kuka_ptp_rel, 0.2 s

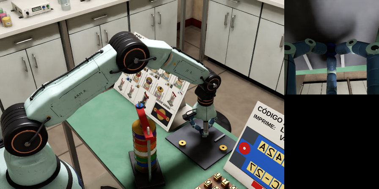R joints 13 55 70 1 51 -66, 614 -140 32, 1 0 -100, 60 80 0, 17, tips 0 -18 133, 14 8 133, -14 8 133. Torso joints 321. Base. Camera -131 -763 922, 47 65 -59, 79 -61 -4

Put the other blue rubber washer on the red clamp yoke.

PTP_REL {A1 0.64, A2 -5.44, A3 5.64, A4 0.07, A5 -0.20, A6 -0.68}
GRIP(2.8)
